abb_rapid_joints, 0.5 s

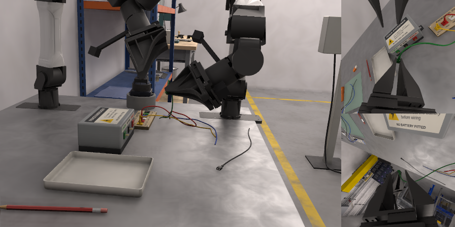R joints 63 3 102 31 109 -41, 322 37 1036, 58 44 -69, -78 5 -63, 32. L joints 5 14 105 53 35 45, 361 113 1006, 0 -82 -57, -58 46 -67, 9. Camera 1118 141 1168, -96 -3 -28, -5 100 4
T_ROB_R: MoveAbsJ [63.2,3.2,101.8,31.3,108.7,-40.8], vmax, fine, tool0;
T_ROB_R: g_MoveTo 31.6;
T_ROB_L: MoveAbsJ [5.4,14.1,104.8,53.0,34.9,45.4], vmax, fine, tool0;
T_ROB_L: g_MoveTo 8.6;

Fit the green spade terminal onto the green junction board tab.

T_ROB_R: MoveAbsJ [64.4,11.7,97.6,25.9,110.7,-50.4], vmax, fine, tool0;
T_ROB_L: MoveAbsJ [6.3,15.2,106.3,51.2,31.9,47.8], vmax, fine, tool0;
T_ROB_L: g_MoveTo 0.0;
